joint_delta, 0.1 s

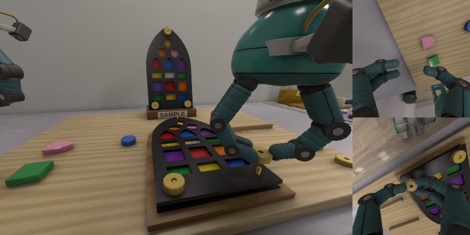R joints 116 58 -84 134 -86 79 -159, 339 -89 883, 0 0 -100, 20 98 0, 14, tips 0 -17 129, 12 15 131, -12 14 131. L joints 133 99 -105 131 -76 79 -44, 376 299 934, 0 0 -100, -14 -99 0, 44, tips 0 31 129, 12 -30 130, -12 -30 131. Torso joints 408. Base. Camera 192 5 980, 95 5 -31, 6 -100 0

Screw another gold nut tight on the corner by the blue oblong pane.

R496500490501489497493486t500505498i500494497m500495497 L501500501500501502501501t500500500i500500500m500500500 B500500500
